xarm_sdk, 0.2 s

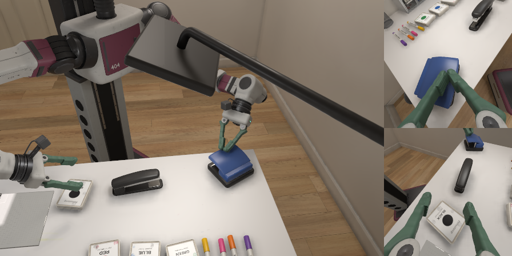R 310 -395 854, 27 74 -62, 86 -47 -19, 70. L 566 -27 829, 9 -74 -67, -99 -10 -2, 0. Camera 900 -634 1477, -47 61 -64, 79 61 1
right.set_servo_cartesian([310.0, -395.0, 854.2, -163.2, -49.7, 48.5])
right.set_gripper_position(593)
left.set_servo_cartesian([566.5, -27.0, 828.6, -178.6, -47.8, -85.2])
left.set_gripper_position(0)

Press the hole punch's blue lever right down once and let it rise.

right.set_servo_cartesian([313.9, -395.3, 852.7, -162.9, -49.5, 48.2])
left.set_servo_cartesian([566.7, -27.6, 829.6, -179.9, -47.0, -84.1])
